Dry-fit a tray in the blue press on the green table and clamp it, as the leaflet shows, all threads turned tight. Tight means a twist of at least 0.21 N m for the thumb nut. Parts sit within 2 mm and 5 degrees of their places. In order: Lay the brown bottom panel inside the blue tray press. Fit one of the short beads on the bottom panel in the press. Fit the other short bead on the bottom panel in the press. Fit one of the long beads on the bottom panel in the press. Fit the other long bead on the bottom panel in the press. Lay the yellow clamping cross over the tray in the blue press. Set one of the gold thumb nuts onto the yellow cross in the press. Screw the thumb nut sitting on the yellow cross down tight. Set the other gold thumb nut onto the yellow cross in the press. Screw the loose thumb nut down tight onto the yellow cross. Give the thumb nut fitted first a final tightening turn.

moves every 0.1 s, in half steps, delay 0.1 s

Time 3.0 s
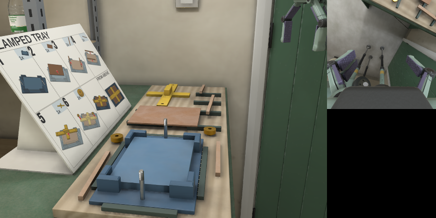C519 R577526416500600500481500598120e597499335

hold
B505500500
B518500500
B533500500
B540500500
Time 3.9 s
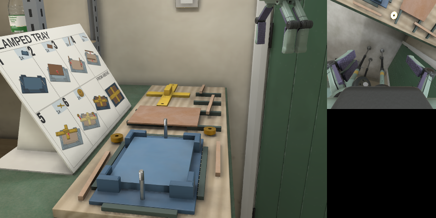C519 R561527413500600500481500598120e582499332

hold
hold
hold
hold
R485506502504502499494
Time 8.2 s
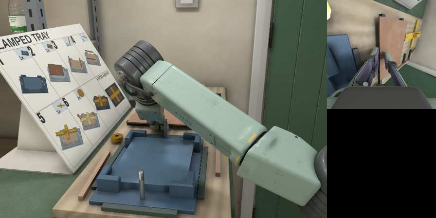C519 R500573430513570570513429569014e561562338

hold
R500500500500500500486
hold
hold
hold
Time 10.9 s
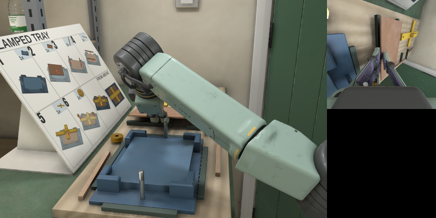C519 R500569430513570570513429569006e560560338

R501492502
R501490502
R499490502
R499490502
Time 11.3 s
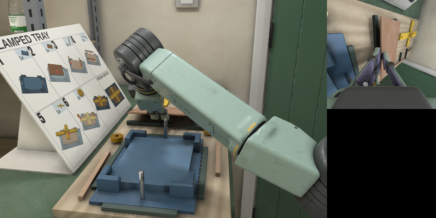C519 R500567430513570570513429569006e560559339

R499490502
R501488502
R501486504
R501484504
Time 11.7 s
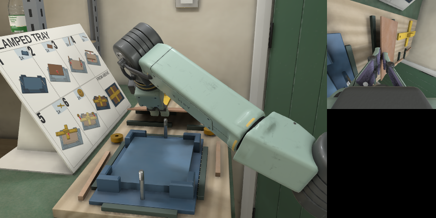C519 R500564431513570570513429569005e559558339

R501484504
R501484504
R502482507
R502482509
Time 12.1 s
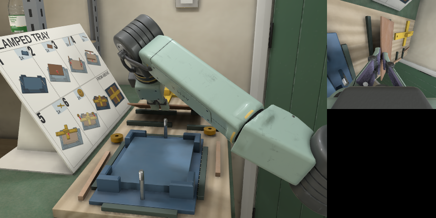C519 R500561432513570570513429569004e558555340

R502480509
R502480509
R503478511e494480505
R502476513e491476508
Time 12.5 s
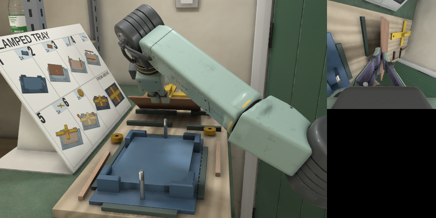C519 R501557434513570570513429569004e558553341

R503474518
R503470520
R503460518
R502450507498496499500
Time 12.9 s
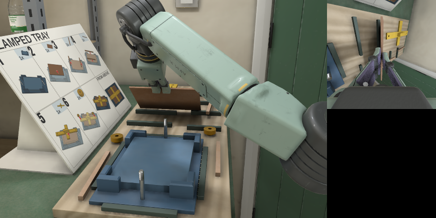C519 R501551438513571570513429569003e556549343

R506442473487474496500
R510442432477448493500
R513454400473426494500
R513476385475414495500
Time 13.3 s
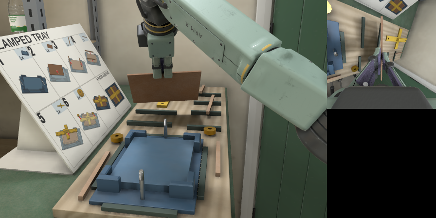C519 R503540429498578562492438578003e559538338

R512488381482408499500
R513490379489404503500
R514488381499404510500
R515490379507404519500
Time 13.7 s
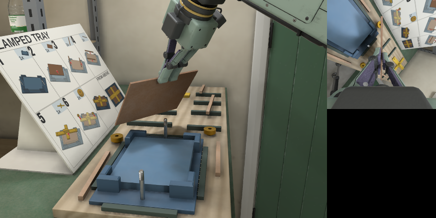C519 R505537405462584539444446562003e580524321

R515498386514412523500
R513510400518426524500
R507526435514452517500
R503534470508478509500
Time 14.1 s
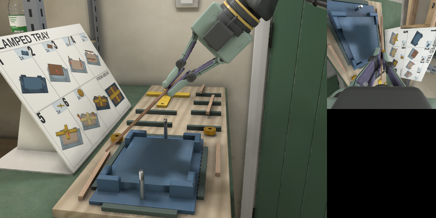C519 R508539381432571515430430515003e609520309

R500524494501494502500
R500510500
hold
hold
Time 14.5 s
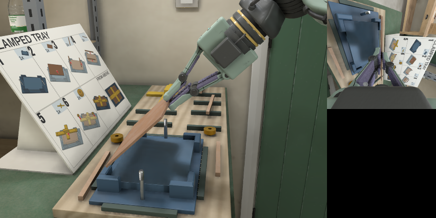C519 R508542381430571513431429513003e610522308

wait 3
R500508500
R502516501
R502518501
R500516500
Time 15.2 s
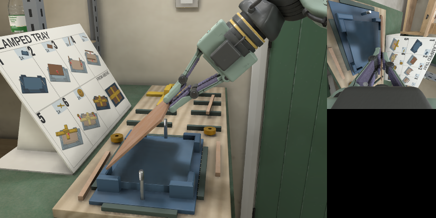C519 R508544381430571513431429513003e610523308

R498514499
R498512501
R499510502
R500510500
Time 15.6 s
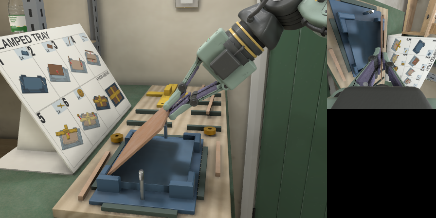C519 R508547381430571513431429513003e610524308

hold
R500502500
hold
hold
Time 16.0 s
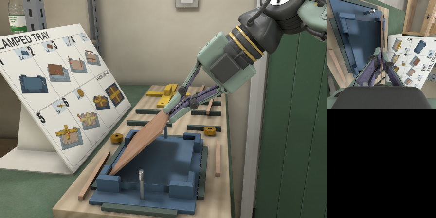C519 R508548381430570513431429513003e610524308

R498500499500500500514
hold
hold
hold
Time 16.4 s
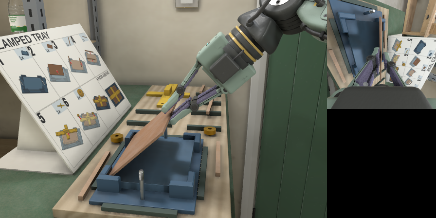C519 R507548381430570513431429513014e610524308

hold
hold
R504506499
R511516499
R517528499499500496500
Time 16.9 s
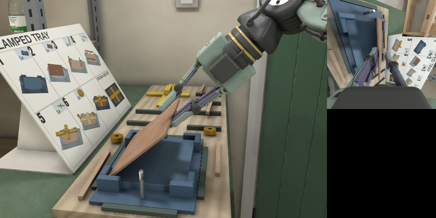C519 R508548381430570513431429513020e610525308

R521538498500500494500
R522544496498498491500
R518546495497500489500
R513544498498500487500
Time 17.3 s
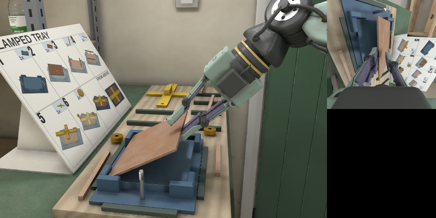C519 R512555380433573512428432513020e612527306

R511542499498500485500
R506536500498500487500
R504528499499500489500
R502520499500500494500
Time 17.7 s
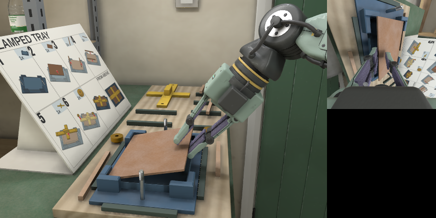C519 R514565380441580511422440514020e611527307

R500514500499500496500
R500510500
R500508500499500498500
R500506500
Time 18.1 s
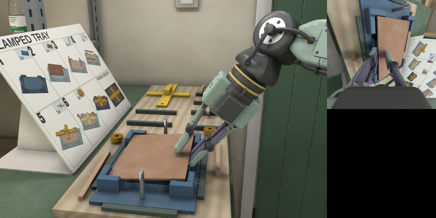C519 R514567380443581511420442515020e610528307

hold
hold
R500500500500500500506
hold
hold
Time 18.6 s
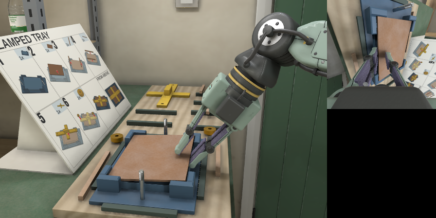C519 R514568380443582510419443515021e610528307

hold
R500502500500500500504
hold
hold
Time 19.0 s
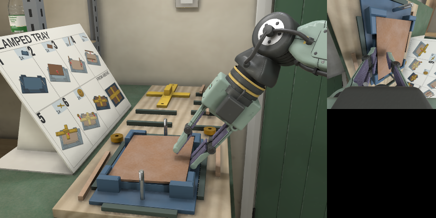C519 R514568380443582510420442515029e610528307

hold
R498500499500500500504
hold
R504496499
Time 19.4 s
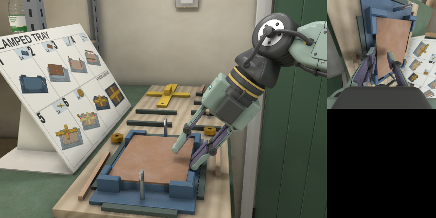C519 R514568380443582510420442515033e610528307

R511488499
R515482498
R515478498
R511480497
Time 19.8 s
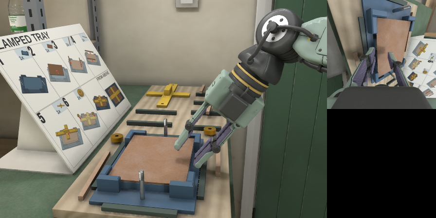C519 R516566379443582510420442515034e611527307

hold
hold
hold
R506502508498500491500
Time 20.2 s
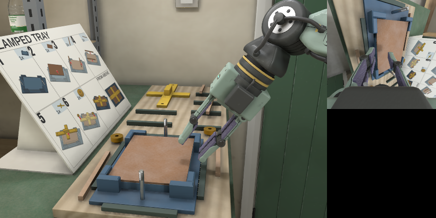C519 R517563379443582510420442515034e613526307

R515502519497500480490
R527504535494500463500
R540508549491500447480
R548508558490500436500
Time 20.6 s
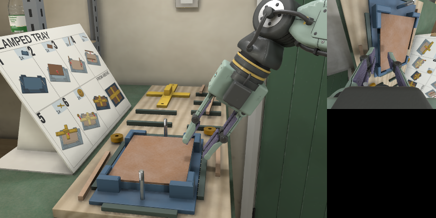C519 R520564382455589508413454516030e607521309

R548506556489500438500e389482557
R537502544491500452500e408508544
R523504528495500469500
R511502512
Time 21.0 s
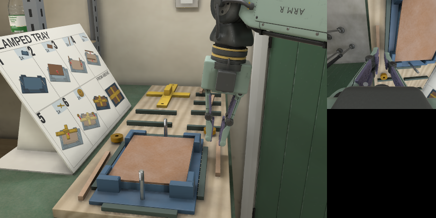C519 R530565394495600501402495518014e585515321

R503500503499500496500
R500500500
hold
hold
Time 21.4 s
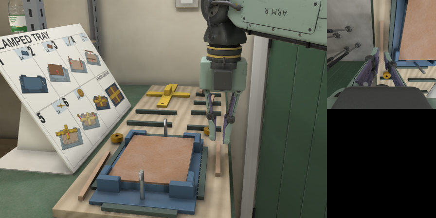C519 R531565394499600500402499518014e584515322

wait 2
R499512502
R499524504501500498500
R501536504
R501540504
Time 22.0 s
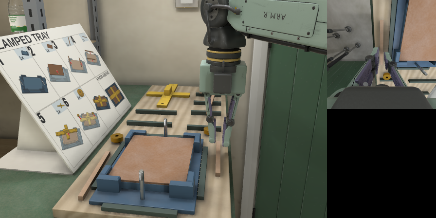C519 R531568395500600500402500518014e583516322

R499534502
R500520500
R500508500
hold
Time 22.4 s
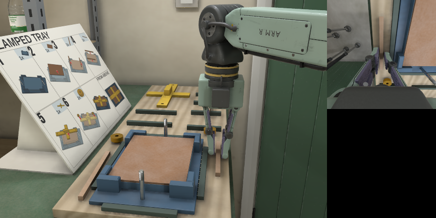C519 R531574395500600500402500518014e582519321

hold
R501500498500500500486
hold
R500500500
hold
